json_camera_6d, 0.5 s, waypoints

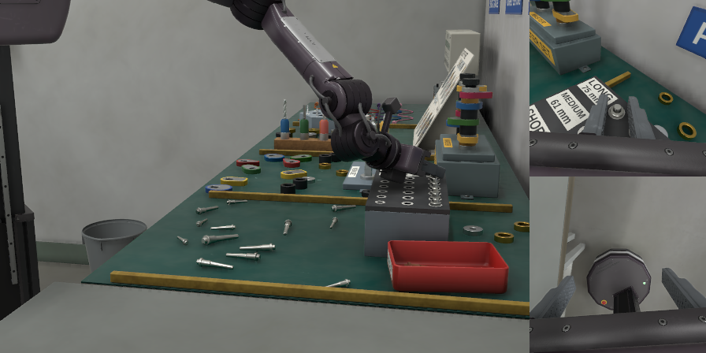R -486 118 858, 1 97 23, -99 4 -12, 110. L 325 -12 1329, 79 25 55, 53 16 -83, 25. Base. Camera 1311, -1 -97 -23
{"right": {"position": [-0.486, 0.118, 0.858], "rotation": [0.128, 0.229, -0.965, -0.992, 0.037, -0.123], "gripper": 0.110}, "left": {"position": [0.325, -0.012, 1.329], "rotation": [0.294, -0.956, 0.005, 0.531, 0.159, -0.832], "gripper": 0.025}, "base": [0.000, 0.000, 0.000]}

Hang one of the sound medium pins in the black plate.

{"right": {"position": [-0.486, 0.118, 0.858], "rotation": [0.128, 0.229, -0.965, -0.992, 0.037, -0.123], "gripper": 0.110}, "left": {"position": [0.309, -0.035, 1.331], "rotation": [0.433, -0.896, 0.099, 0.535, 0.167, -0.828], "gripper": 0.025}, "base": [0.000, 0.000, 0.000]}
